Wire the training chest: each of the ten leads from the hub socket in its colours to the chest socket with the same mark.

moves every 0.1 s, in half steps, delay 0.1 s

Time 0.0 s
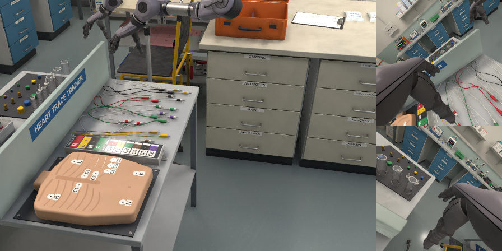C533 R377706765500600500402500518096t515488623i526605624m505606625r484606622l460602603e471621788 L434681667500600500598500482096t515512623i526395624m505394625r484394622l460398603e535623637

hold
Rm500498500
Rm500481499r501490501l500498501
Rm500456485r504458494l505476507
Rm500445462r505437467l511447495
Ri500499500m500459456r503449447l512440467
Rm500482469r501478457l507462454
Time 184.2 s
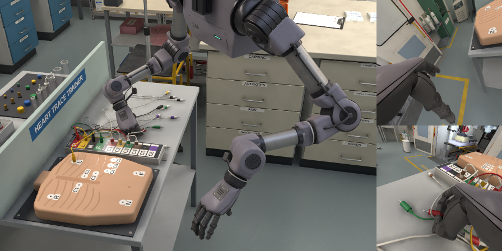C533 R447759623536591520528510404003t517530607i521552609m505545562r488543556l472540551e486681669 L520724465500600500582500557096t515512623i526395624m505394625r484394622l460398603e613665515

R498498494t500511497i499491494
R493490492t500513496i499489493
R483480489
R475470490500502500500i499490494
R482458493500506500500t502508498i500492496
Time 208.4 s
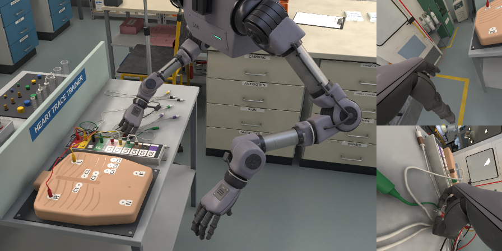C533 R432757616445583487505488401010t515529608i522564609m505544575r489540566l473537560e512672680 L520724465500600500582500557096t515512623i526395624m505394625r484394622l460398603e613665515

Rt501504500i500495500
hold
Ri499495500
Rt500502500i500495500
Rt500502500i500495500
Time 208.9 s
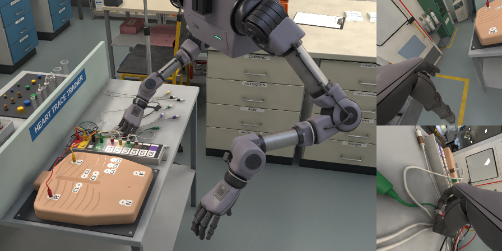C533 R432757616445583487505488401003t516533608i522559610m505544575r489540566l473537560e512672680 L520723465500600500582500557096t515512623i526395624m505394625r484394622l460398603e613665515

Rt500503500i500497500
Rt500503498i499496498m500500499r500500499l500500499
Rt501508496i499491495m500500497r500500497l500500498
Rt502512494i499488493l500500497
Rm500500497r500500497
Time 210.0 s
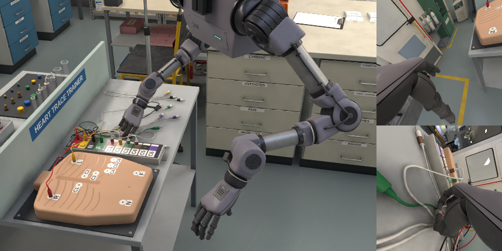C533 R432757616445583487505487401000t515535608i522556610m505544568r489541560l473537555e512672681 L520723465500600500582500557096t515512623i526395624m505394625r484394622l460398603e613665515

Rm500500497r500501498l500501498
hold
R502500500t502512495i499487492m500501498r500501498l500501498
R506496502m500501498
R512492503t502513494r500501499l500501499
R518486505i499486491l500501499
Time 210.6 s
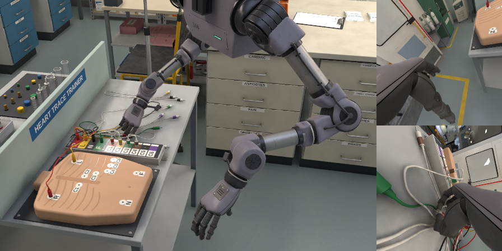C533 R432757616445583487505488401000t515535608i522556610m505545563r488542556l473539551e512672681 L520723465500600500582500557096t515512623i526395624m505394625r484394622l460398603e613665515

R524482506
R530480506500504498500
R534478504502508496500
R538478502502510496500
R538478502502512496500
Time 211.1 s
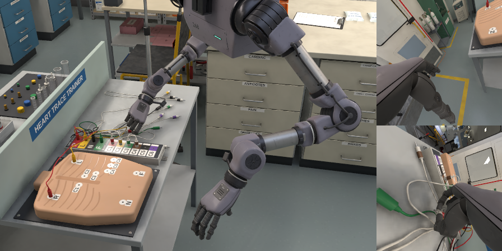C533 R439752617446583489502488401000t515535608i522556610m505545563r488543556l472540550e519668683 L520724465500600500582500557096t515512623i526395624m505394625r484394622l460398603e613665515

R530482502500510496500
R518488501500508496500
R508494501
hold
hold
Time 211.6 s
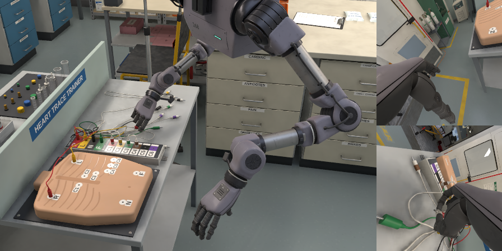C533 R446748618448585493494489401000t515535608i522556610m505545563r488543556l472540550e529665680 L520723465500600500582500557096t515512623i526395624m505394625r484394622l460398603e613665515

hold
R510500499
R522500499500502500500
R538502498500504500500
R552502499500506500500
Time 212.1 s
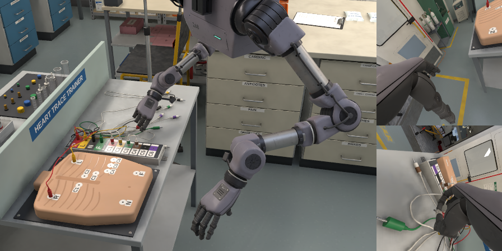C533 R448748618448585494493489401000t515535608i522556610m505545563r488543556l472540550e531664680 L520723465500600500582500557096t515512623i526395624m505394625r484394622l460398603e613665515

R560502498500508500500
R564502498500508500500
R562504498500506500500
R560506498500506500500
R552512499500506500500
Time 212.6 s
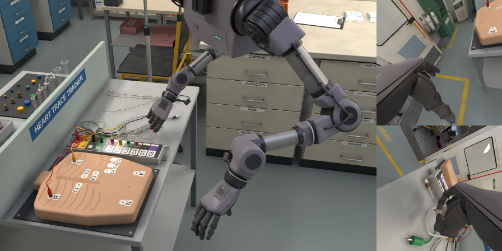C533 R463749617448585497487489401000t515535608i522556610m505545563r488543556l472540550e546659672 L520723465500600500582500557096t515512623i526395624m505394625r484394622l460398603e613665515

R538520500
R522528501
R508528499
R500526500
R500522500t502510496i499489494
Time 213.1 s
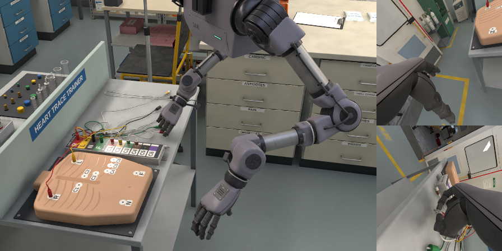C533 R472754617448585499485489402000t515535608i522556610m505545563r488543556l472540550e550657668 L520723465500600500582500557096t515512623i526395624m505394625r484394622l460398603e613665515

R500512500500502500500t501503499i500496498
R500504500t500499500i500501500
hold
Rt500499500i500501500
Rt500499500i500501500
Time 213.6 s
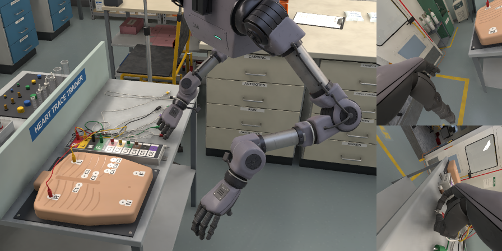C533 R472757617448585499484489402002t515534608i522557611m505545563r488543556l472540550e548659668 L520723465500600500582500557096t515512623i526395624m505394625r484394622l460398603e613665515

Rt500496500i500503500
Rt501492500i501508499m500499503r500499503l500499503
Rt501494500m500499507r500499505l500499504
Rt501497500m500498507r500499505l500499505
Ri500501500m500500506r500499506l500499505
